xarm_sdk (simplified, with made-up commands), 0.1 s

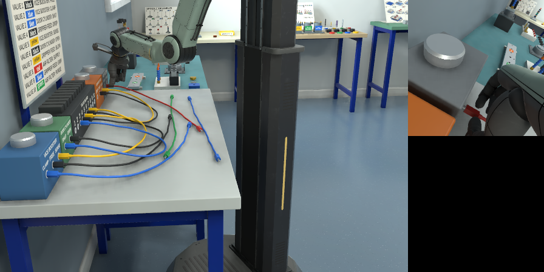R 275 -613 897, 22 -1 -98, -36 -93 -7, 9, tips 22 36 129, 23 76 131, 8 52 88, -13 49 78. Base. Camera 734 1251 1357, -41 -84 -35, -90 44 -1
arm.set_servo_cartesian([275.4, -612.9, 896.7, -176.0, -12.1, -22.1])
arm.set_gripper_position(65)
arm.move_thumb(21.8, 36.2, 128.6)
arm.move_index(23.4, 76.0, 130.8)
arm.move_middle(7.7, 52.3, 87.9)
arm.move_ring(-13.4, 49.0, 78.3)
base.move(0.0, 0.0, 0.0)

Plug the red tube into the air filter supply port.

arm.set_servo_cartesian([264.2, -607.0, 895.6, -175.7, -11.4, -23.7])
arm.set_gripper_position(60)
arm.move_thumb(21.9, 37.1, 129.0)
arm.move_index(23.1, 75.5, 130.7)
arm.move_middle(7.4, 52.3, 88.3)
arm.move_ring(-13.4, 48.2, 79.2)
base.move(0.2, 0.0, 0.0)
